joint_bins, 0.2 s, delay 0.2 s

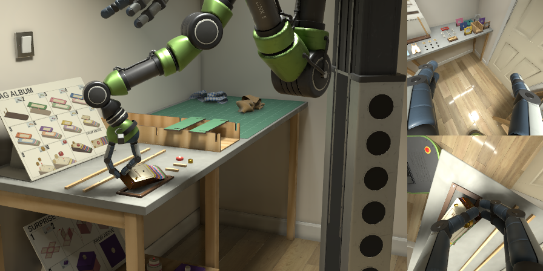R joints -12 29 39 6 -106 7, 527 -113 67, 2 1 -100, 100 6 3, 1, tips 0 -2 139, 12 16 146, -12 17 147. L joints 43 2 142 57 -98 82, 491 422 521, 76 31 -57, 38 -92 2, 126, tips 0 75 145, 12 -74 147, -12 -74 147. Torso joints 824. Base. Camera 448 1434 547, -9 -97 -24, -100 10 0

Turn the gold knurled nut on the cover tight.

118 112 155 86 149 54 53 128 121 129 128 128 128 128 128 128 128 128 128 128 128 128 255 128 128 128 128 128 128 128 128 128 128 128 128 128
